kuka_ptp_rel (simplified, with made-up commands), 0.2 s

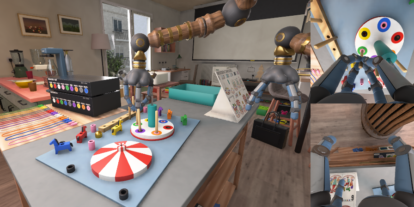R joints 51 -19 -75 118 -20 -111 -75, 407 10 131, 0 0 -100, 0 100 0, 195, tips 0 -110 179, 109 0 179, 0 109 179, -109 0 179. L joints -13 65 111 100 -62 -72 -1, 471 609 116, -3 7 -100, 8 -99 -7, 4, tips 0 9 179, 14 -1 179, 0 -15 180, -10 -1 178. Torso joints 547. Base. Camera -259 548 346, 96 -3 -28, -3 -100 0

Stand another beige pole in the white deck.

R: PTP_REL {A1 0.09, A2 0.02, A3 -0.11, A4 -0.05, A5 0.00, A6 -0.01, A7 0.04}
L: PTP_REL {A1 0.16, A2 -0.50, A3 0.28, A4 -0.63, A5 0.40, A6 0.39, A7 0.16}
L: GRIP(0.0)
L: SET_thumb({thumb_x 0.0, thumb_y 0.9, thumb_z 0.0})
L: SET_middle({middle_x 1.2, middle_y 0.8, middle_z -1.0})
